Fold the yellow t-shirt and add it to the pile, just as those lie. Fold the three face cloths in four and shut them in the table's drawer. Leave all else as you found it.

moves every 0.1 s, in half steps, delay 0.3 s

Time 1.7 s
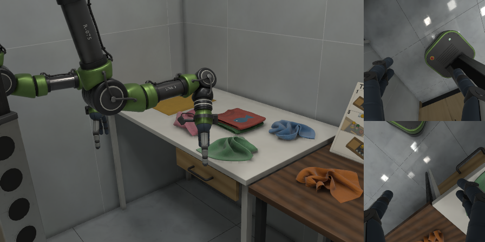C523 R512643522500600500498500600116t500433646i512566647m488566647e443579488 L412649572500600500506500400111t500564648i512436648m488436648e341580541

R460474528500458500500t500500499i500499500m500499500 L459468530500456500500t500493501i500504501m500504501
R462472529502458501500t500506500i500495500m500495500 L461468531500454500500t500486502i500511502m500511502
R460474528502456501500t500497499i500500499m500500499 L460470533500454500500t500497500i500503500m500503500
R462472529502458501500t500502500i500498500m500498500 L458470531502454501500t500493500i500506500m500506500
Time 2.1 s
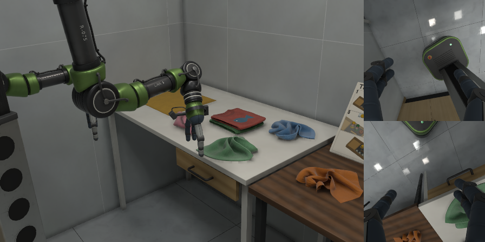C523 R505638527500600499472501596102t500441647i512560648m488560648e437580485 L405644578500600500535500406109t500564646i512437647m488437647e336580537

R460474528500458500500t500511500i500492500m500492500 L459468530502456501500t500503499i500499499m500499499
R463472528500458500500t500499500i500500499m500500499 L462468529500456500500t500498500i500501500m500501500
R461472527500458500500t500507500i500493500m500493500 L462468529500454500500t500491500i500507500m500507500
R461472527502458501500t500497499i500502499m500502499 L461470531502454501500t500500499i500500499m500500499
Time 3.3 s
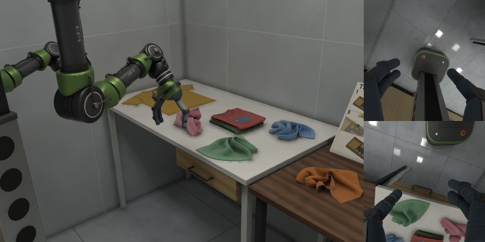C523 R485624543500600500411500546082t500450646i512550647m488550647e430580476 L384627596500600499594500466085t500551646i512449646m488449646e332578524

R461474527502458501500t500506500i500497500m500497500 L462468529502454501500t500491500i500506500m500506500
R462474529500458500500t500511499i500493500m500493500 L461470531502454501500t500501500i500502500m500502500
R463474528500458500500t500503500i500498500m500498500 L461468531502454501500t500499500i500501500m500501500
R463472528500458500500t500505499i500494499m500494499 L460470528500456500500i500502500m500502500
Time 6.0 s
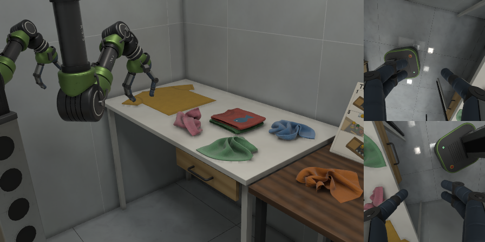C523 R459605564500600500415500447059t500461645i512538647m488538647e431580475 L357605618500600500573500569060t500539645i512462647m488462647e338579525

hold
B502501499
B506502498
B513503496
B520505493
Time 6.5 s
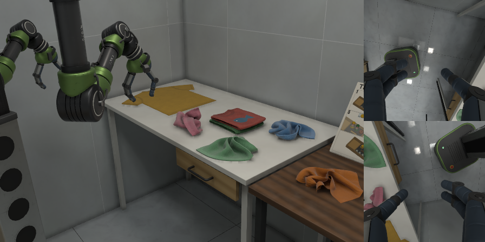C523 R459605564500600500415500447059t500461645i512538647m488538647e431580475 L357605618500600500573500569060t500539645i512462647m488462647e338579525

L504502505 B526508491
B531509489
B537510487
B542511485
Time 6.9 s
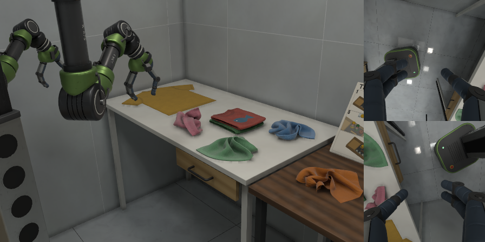C523 R461605567500600500414500449059t500461645i512538647m488538647e432580479 L359605622500600500574500568060t500539645i512462647m488462647e340579530

B547513484
B551514482
B554515481
B557515480
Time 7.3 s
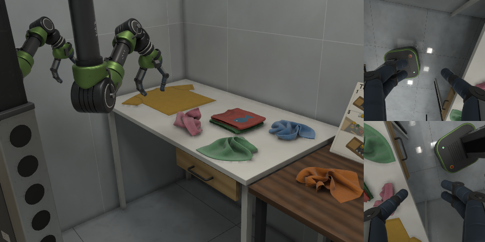C523 R469605580500600500412500452059t500461645i512538647m488538647e437580493 L370605639500600500576500565060t500539645i512462647m488462647e347579547

B560516479
B562517478
B562517478
B563517478
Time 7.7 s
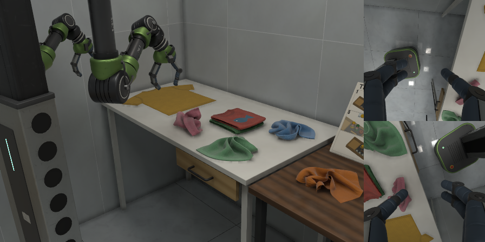C523 R481605597500600500410500457059t500461645i512538647m488538647e444580512 L386605662500600500580500560060t500539645i512462647m488462647e357579572

B563517478
R499500497 B562516478
B560516479
B558516480
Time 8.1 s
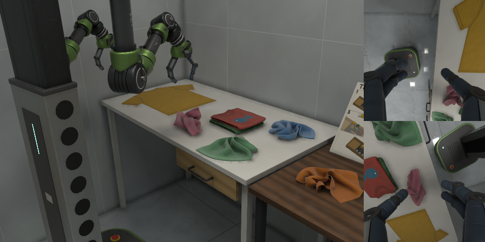C523 R498605617500600500407500463059t500461645i512538647m488538647e455580535 L407605689500600500584500555060t500539645i512462647m488462647e372579600

B555515481
B551514482
B547513483
B543512484
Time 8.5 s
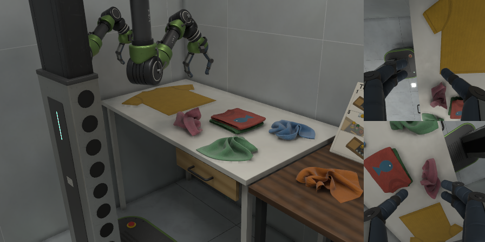C523 R514605636500600500405500469059t500461645i512538647m488538647e466580556 L428605713500600500587500549060t500539645i512462647m488462647e388579626

B539510486
B533509489
B527508491
B521506493
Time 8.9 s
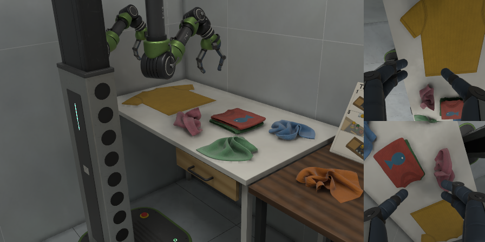C523 R528605649500600500403500475059t500461645i512538647m488538647e476580571 L447605730500600500590500544060t500539645i512462647m488462647e402579646

B515504495
B508502497
hold
hold
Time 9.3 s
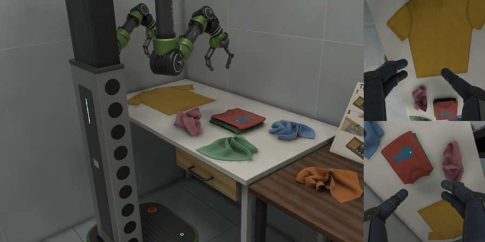C523 R537605657500600500403500477059t500461645i512538647m488538647e482580581 L458606741500600500591500542060t500539645i512462647m488462647e410579658

hold
hold
hold
hold
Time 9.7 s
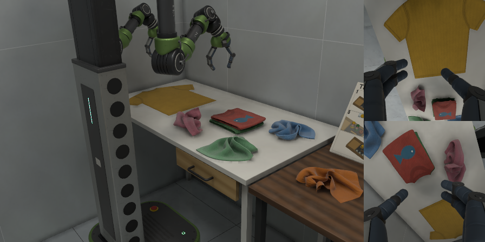C523 R538605657500600500402500478059t500461645i512538647m488538647e483580582 L459605742500600500591500541060t500539645i512462647m488462647e412579659

R498504499 L498504499
R497514497e500516500 L497514497e500516500
R497530495e500532500 L497528495e500532500
R499544498e500546500 L499544498e500546500
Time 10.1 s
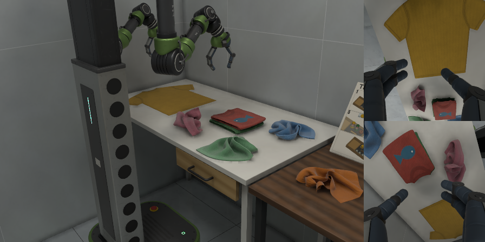C523 R539605658500600500402500478059t500461645i512538647m488538647e483580582 L460605742500600500591500541060t500539645i512462647m488462647e412579660

R501556498e499548498 L501556498e499548498
R500558500e499548498 L500558500e499548498
R499554498e499548498 L498554499e499548498
R499548498e500548500 L499548498e500548500
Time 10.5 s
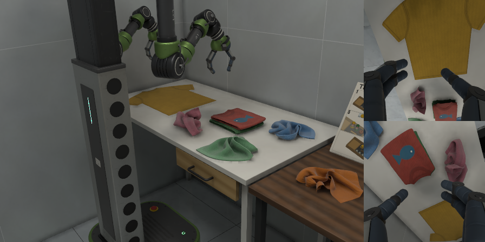C523 R538610657500600500402500478059t500461645i512538647m488538647e483584582 L459610742500600500591500541060t500539645i512462647m488462647e412583660

R499546498e500548500 L499546498e500548500
R499546498e500548500 L499546498e500548500
R498548499e500548500 L499546498e500548500
R498548499e500548500 L499546498e500548500
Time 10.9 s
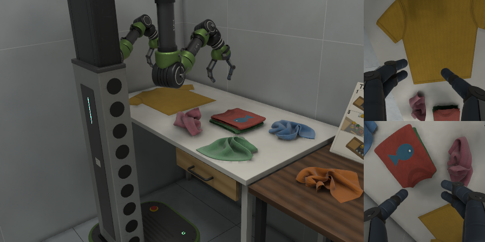C523 R539621657500600500402500478059t500461645i512538647m488538647e483593582 L460621742500600500591500541060t500539645i512462647m488462647e412592659

R498546499e500548500 L499546498e500548500
R499544498e500548500 L498546499e500548500
R499544498e500548500 L498544499e500548500
R499544498e500548500 L499544498e500548500
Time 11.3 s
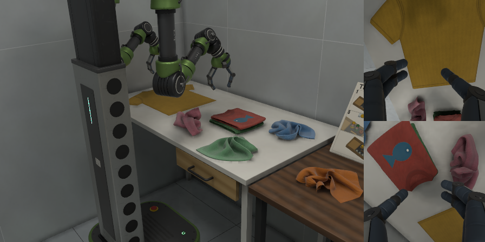C523 R538628657500600500402500478059t500461645i512538647m488538647e483602582 L460628742500600500591500541060t500539645i512462647m488462647e411601659

R499542498e501548502 L499542498e500548500
R499534498e503548505 L499536498e501550504
R498522499e503536505 L498522499e503536505
hold
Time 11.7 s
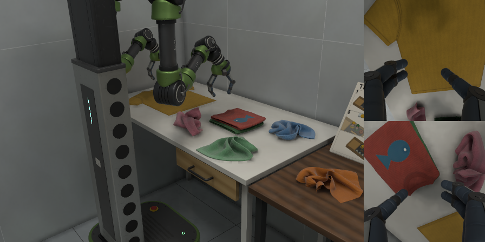C523 R538638657500600500402500478059t500461645i512538647m488538647e483611582 L460638742500600500591500541060t500539645i512462647m488462647e412609659

hold
R499500498
L499500498
hold
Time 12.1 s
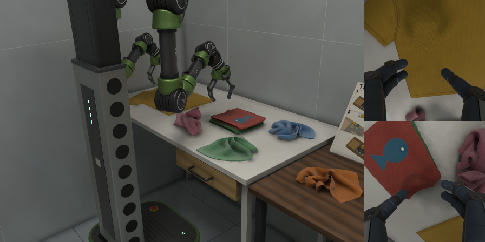C523 R538643658500600500402500478059t500461645i512538647m488538647e484617582 L460643742500600500591500541060t500539645i512462647m488462647e412616660

hold
E508501
E532505
E565510
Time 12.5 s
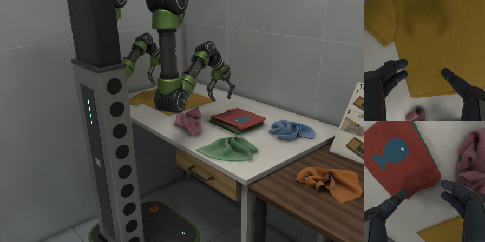C523 R538643657500600500402500478059t500461645i512538647m488538647e483617582 L460643742500600500591500541060t500539645i512462647m488462647e412616660

E594514
E608517
E603516
E580512
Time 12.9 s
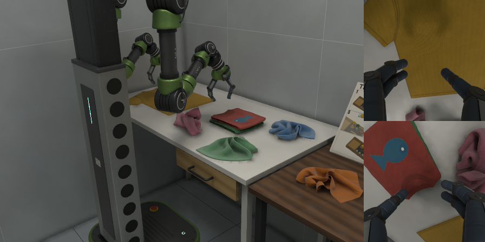C523 R538643657500600500402500478059t500461645i512538647m488538647e483617582 L460643742500600500591500541060t500539645i512462647m488462647e412616660

hold
hold
hold
hold
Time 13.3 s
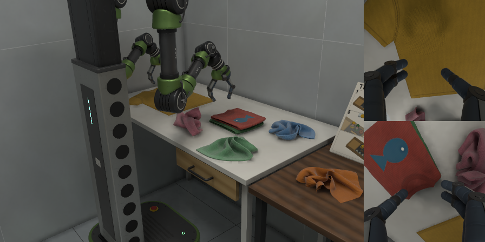C523 R538643657500600500402500478059t500461645i512538647m488538647e483617582 L460643742500600500591500541060t500539645i512462647m488462647e412616660

hold
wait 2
R498500517500498500500i500499500m500499500 L507500512t500499500i500501500m500501500
R495500536500494500500 L516500528500502500500
R495500562500492500500t500504500i500497500m500497500 L528500546500506500500t500495500i500503500m500503500
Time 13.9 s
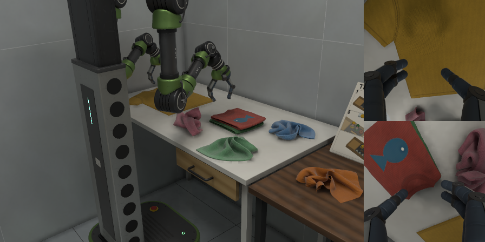C523 R538643657500600500402500478059t500461645i512538647m488538647e483617582 L460643742500600500591500541060t500539645i512462647m488462647e412616660

R494500580500488500500t500503500i500497500m500497500 L538502559500508500500t500497500i500503500m500503500
R492502602500486500500t500505500i500496500m500496500 L547506575500508500500t500495500i500504500m500504500
R489504614500482500500t500512498i500490499m500490499 L556508586500508500500t500488498i500510499m500510499
R489504620502482499500t500502500i500498500m500498500 L558510592502510499500t500498500i500502500m500502500
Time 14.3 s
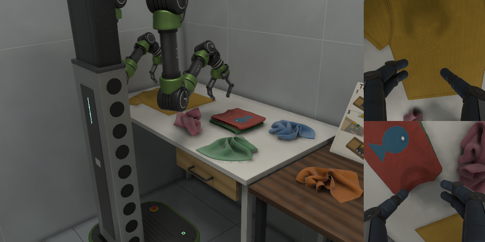C523 R538643665500600500403500474056t500463645i512536647m488536647e486617586 L463643747500600500592500539056t500537645i512463647m488463647e414617665

R487506618503480500500t500508499i500493499m500493499 L560512590502510499500t500492499i500507499m500507499
R488508615503480500500t500498501i500500501m500500501 L557514587502510499500t500502501i500500501m500500501
R489510610503480500500t500501500i500498500m500498500 L556516583502510499500t500500501i500502500m500502500
R488512605503482500500t500502500i500498500m500498500 L555520581502510499500
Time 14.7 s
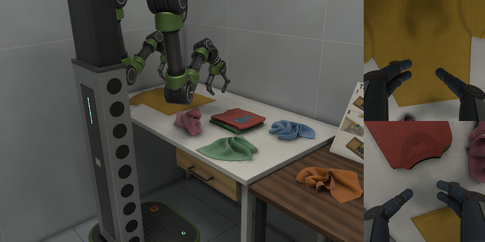C523 R536644686500600499407500464043t500470645i512530646m488530646e491616601 L473645763499600500594501534043t500530645i512469646m488469646e421617681

R488514603502482499500t500502500i500497500m500497500 L555522579502510499500t500498500i500503500m500503500
R487518598502482499500t500504499i500496499m500496499 L554524577502510499500t500495499i500503500m500503500
R486524594502482499500t500502500i500497500m500497500 L555528574502510499500t500497500
R485542589501484502500t500505499i500496499m500496499 L552540571502512499500t500495499i500503499m500503499
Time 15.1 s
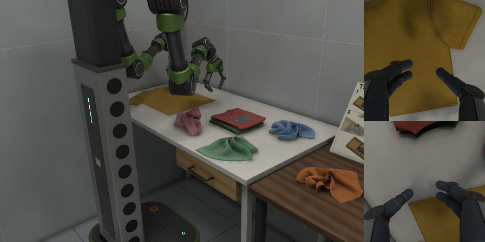C523 R534646706500600500412500453039t500472645i512528646m488528646e495612616 L484649779500600500596501528041t500530646i512471646m488471646e429614697

R486560584501486502500t500501501i500498501m500498501 L548550566502512499500t500490497i500508498m500508498
R488570573503490500500t500503500i500498500m500498500 L544556557502512499500t500498500i500502500m500502500
R490570559503492500500t500508498i500493499m500493499 L537554548502510499500t500495499i500505500m500505500
R492558542503492500500t500501500i500499500m500499500 L527544535502508499500t500502501i500499501m500499501
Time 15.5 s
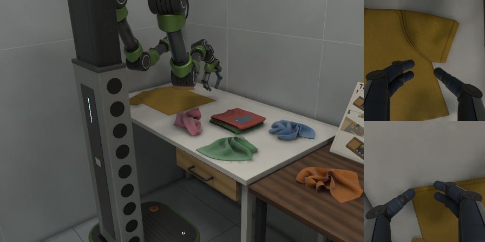C523 R532652724500600499417499444031t500476644i512524646m488524646e497607629 L494655793500600500598500521033t500524645i512475646m488475646e437608711

R495544529t500498501 L518532524502506499500t500503501
R497524515i500503501m500503501 L511518511
hold
R499502498
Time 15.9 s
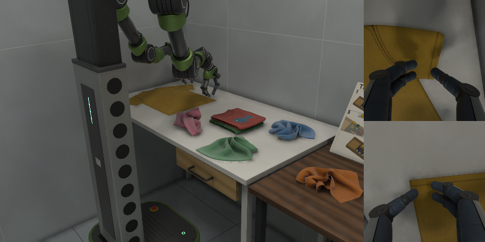C523 R530664735500600499421499439024t500480644i512521646m488521646e498601639 L500665802500600499599500515025t500520644i512478646m488478646e443600722

hold
hold
hold
hold
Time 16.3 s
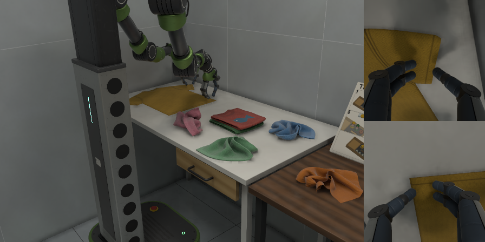C523 R530667737500600500421500439029t500477645i512523647m488523647e498599642 L501667803500600500599500514029t500524645i512477646m488477646e444598725

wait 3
R500500497 L498500497
R500504497 L497504500
R499508498 L496510501
R499512498 L496512501
R497514500 L496514498
R499516498 L496514498
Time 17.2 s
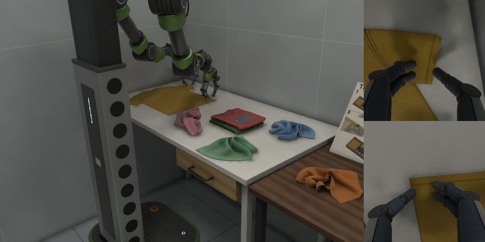C523 R530667737500600500421500439029t500477645i512523647m488523647e498599642 L501667803500600500599500514029t500524645i512477646m488477646e444598725

R500514500 L499512498
R500514497 L499512498
R500510497 L500512497
R500510497 L500510497
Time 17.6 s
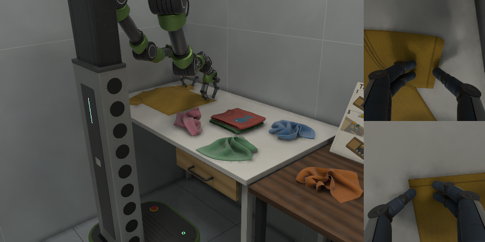C523 R530670737500600500421500439029t500477645i512523647m488523647e498598643 L500670804500600500599500514029t500524645i512477646m488477646e444598725

Lt500501501
hold
Rt500499500 Li500499501m500499501
Lt500502501
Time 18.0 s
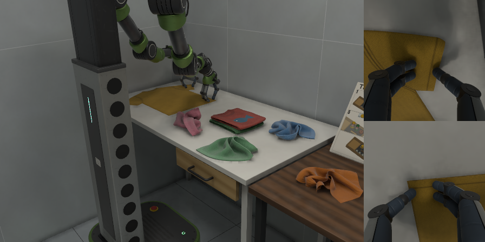C523 R530672737500600500421500439029t500476645i512523646m488523646e498598643 L500672804500600500599499514029t500523645i512477646m488477646e444597726

hold
R499508496 Lt500501501
R498506494498500501500t500506498i500496499m500496499 L496508495498500504500t500495498i500504499m500503499
R496506495497500502500t500513496i500490497m500490497 L495506496499500506500t500489497i500508498m500508498
R496504495497500502500t500520492i500485495m500485495 L494506495499500506500t500482493i500514496m500514496
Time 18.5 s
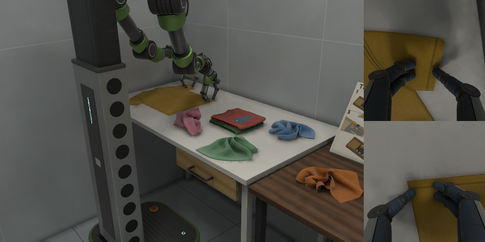C523 R530672737499600500421500439030t500476645i512523646m488523646e498597644 L500672804501600500599499514029t500523645i512477646m488477646e445597726

R495502494t500520492i500484495m500484495 L494504495t500480491i500516494m500517494
Rt500514494i500487496m500487496 L492502493t500484493i500514495m500514495
R495498491i500491498m500491498 Lt500491497i500509498m500509498
R495498491t500506498 L494498495t500494499i500507499m500507499
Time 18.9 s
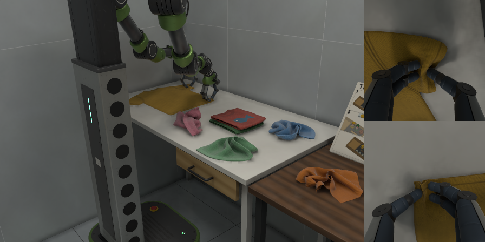C523 R529672737498600498421497439004t500491640i512512643m488512643e498597644 L500672804498600500599502514006t500509641i512487644m488487644e445597726

R494498492t500508498i500492498m500492498 L494498495t500492497i500509498m500508498
Rm500492497 L494500495t500491496m500508497
R496500495t500510496i500491497m500490497 L495500496t500489495i500510496m500509496
R496500495t500511495i500489496m500489496 L493500498t500488495i500511496m500510496
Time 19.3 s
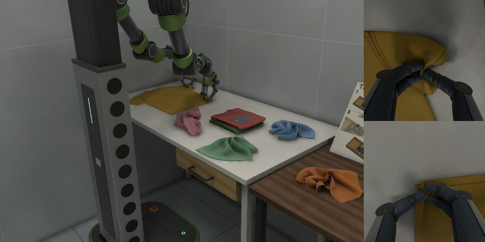C523 R529672736498600499421498439000t500494639i512508643m488508643e498598643 L499672804498600500599502514000t500506640i512491643m488491643e444597726

R495500494t500512494 L493500498
R495500494t500513494i500488495m500488495 L495500496t500487494m500511496
R495500494 L495500496i500512495m500512495
hold
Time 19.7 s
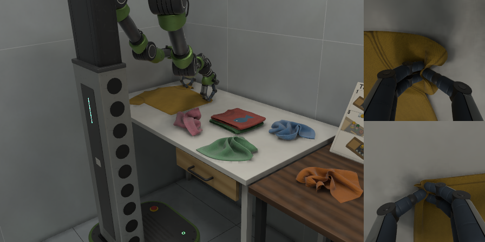C523 R528672736498600499421498439000t500495641i512508644m488507644e498599643 L498672804498600500599502514000t500505641i512491644m488492643e444598725

Rt500514493i500487494 Lt500486493i500513495
Rt500513493
Rt500514493m500487494
Lm500512495
hold
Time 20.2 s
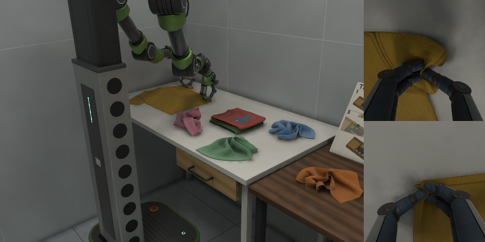C523 R527672735498600499421498439000t500495641i512508644m488507644e497599642 L497672803498600500599502514000t500505641i512492644m488492644e443598725

hold
Li500513494
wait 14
R500498497502500499500 L498494497502498499500
R499494496503500498500 L496486495502494496500
R498490497505500494500 L495474494505490494500
R496486495507500492500 L494464492507488492500m500513494
R495482494507500490500 L489456489507484490500
R494478492509500488500 L483452485507480490500
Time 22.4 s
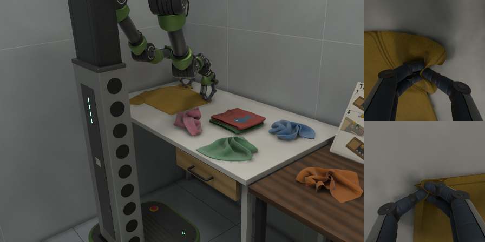C523 R527672735499600499421499439000t500495641i512508644m488507644e497600641 L497671803499600500599501516000t500505641i512492644m488492644e442599724

R491476492510500487500 L476448478507478487500
R490478490510500487500 L469448473509478485500
R487480487510500487500 L462452466508478484500
R485480487510500487500 L458456465508478484500
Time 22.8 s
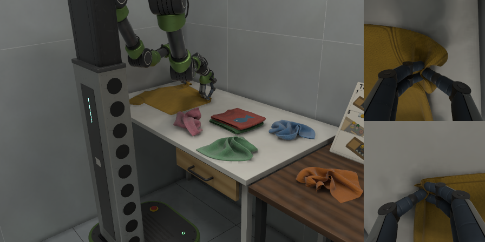C523 R526669735505600504421507439000t500495641i512508644m488507644e495603637 L495664802505600505596494527000t500505641i512492644m488492644e438605717

R485482487510500487500 L454462460506478485500
R483484485510500487500 L450468458506476485500
R482488483510500487500 L447476455505476484500
R482490483510500487500 L443482453505478484500
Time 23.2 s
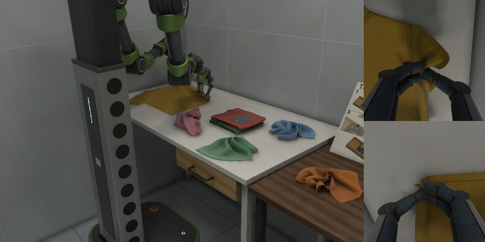C523 R524665733514598511422517440000t500495641i512508644m488507644e492606631 L488655796514598512590483539000t500505641i512492644m488492644e431611705

R482494483510500487500 L443490453505478484500
R482496483510500487500 L443496453505478484500
R482500483510500487500 L446506453504478482500
R483502485510500487500 L447512455504478482500
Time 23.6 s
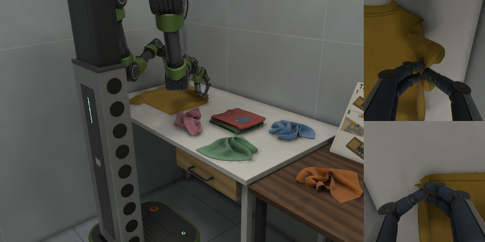C523 R521663731522596517424527441000t500495641i512508644m488507644e489609625 L478651789522596517581472551000t500505641i512492644m488492644e424616691

R485506487510500487500 L450520458504478482500
R485508487510500487500 L452528461504480482500
R485512487512500486500 L458536465503480480500
R487514487512500486500 L463540468503480480500
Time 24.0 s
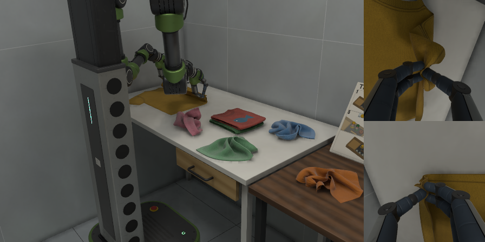C523 R519663728529593523427537443000t500495641i512508644m488507644e487612620 L469652781530593523570462561000t500505641i512492644m488492644e418617676

R490518490510500487500 L469544473501480482500
R492516493509500488500 L476544478501480482500
R494516495509500488500 L483542485501482484500t500485492
R495514494507498490500 L489538489502486486500
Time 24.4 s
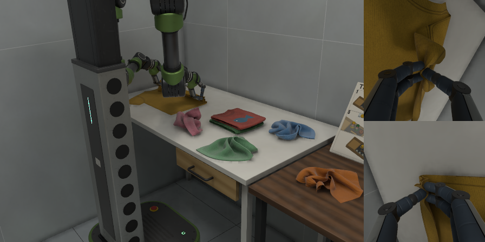C523 R516665727536589528430546446000t500495641i512508644m488507644e485613615 L462658775537589528558454567000t500505641i512492644m488492644e416617663

R498512494507498492500 L494530492501490489500
R499510496504500495500 L496524495501492492500
L499512498499494496500
R499500498502500499500
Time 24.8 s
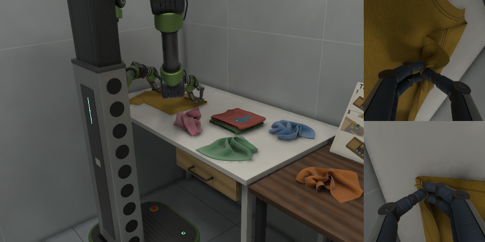C523 R515668726543584534434555448000t500495641i512508644m488507644e484614614 L459666773543584534544448573000t500505641i512492644m488492644e415616657

hold
hold
hold
hold
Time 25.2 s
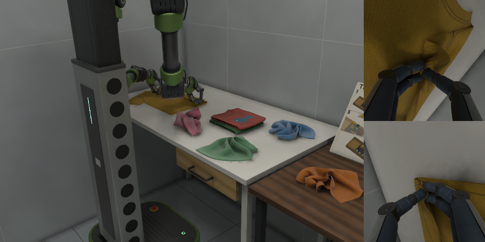C523 R515669726544583535435556449000t500495641i512508644m488507644e484614613 L459669773544583535540447575000t500505641i512492644m488492644e415616656

hold
L500498497
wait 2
Rt500512494i500488495m500489495 L504498499t500488494i500512495m500511495
Rt500502499i500496498m500497498 L507498502t500497499i500504499m500503499
Rt500490503i500507501m500507501 Lt500510503i500494502m500493502
Rt500488504i500509502m500509502 Lt500513504i500492502m500491502
R499496496t500482504i500515502m500515502 L499498496t500518504i500486502m500486502
